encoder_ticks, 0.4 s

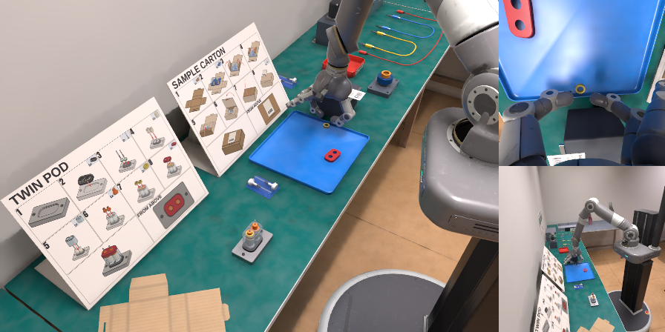R joints 42 51 -8 107 16 24 -53, 408 -390 35, 5 -2 -100, 94 -35 5, 27, tips 0 -26 158, 30 125 157, 0 24 160, -30 124 157. Torso joints 818. Camera 289 750 880, 23 -69 -68, -95 -31 -1
2531,2626,1958,3268,2225,2323,1441,27,0,-26,158,30,125,157,0,24,160,-30,124,157,818

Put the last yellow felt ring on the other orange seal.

2548,2654,1976,3261,2239,2287,1439,27,0,-26,158,30,125,157,0,24,160,-30,124,157,818
